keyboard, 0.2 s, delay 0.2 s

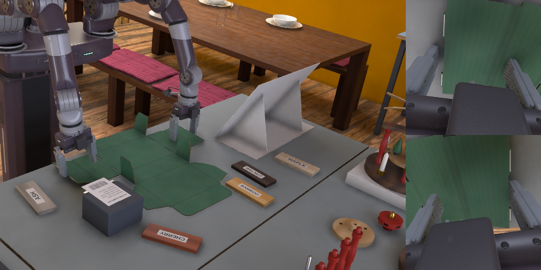R -284 812 1320, 11 99 10, -69 15 -71, 94. L 26 831 1639, -1 100 -1, -69 -2 -72, 93. Base. Camera 845, 5 45 89, 99 -12 0

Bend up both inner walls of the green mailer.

R> d8 r18 w9 i3 l3 x1
